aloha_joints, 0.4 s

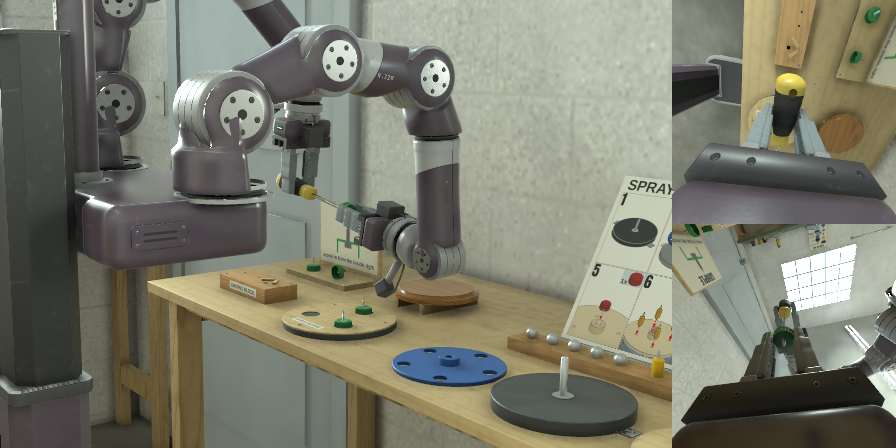R joints 4 65 20 91 -94 -100 6, 416 4 201, 0 99 17, -100 -1 4, 28. L joints -8 4 42 92 -9 44 -76, 413 163 232, -1 11 -99, 100 0 -1, 32. Torso joints 825. Base. Camera -526 -1237 447, 58 80 -17, 81 -59 1
[-0.140, 0.073, 0.730, 1.605, -0.152, 0.764, -1.322, 0.35, 0.074, 1.141, 0.352, 1.590, -1.640, -1.745, 0.103, 0.30, 0.825, 0.000, 0.000, 0.000]

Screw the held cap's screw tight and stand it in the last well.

[-0.141, 0.071, 0.730, 1.606, -0.143, 0.762, -1.328, 0.01, 0.070, 1.179, 0.276, 1.643, -1.635, -1.747, 1.085, 0.21, 0.826, 0.000, 0.000, 0.000]
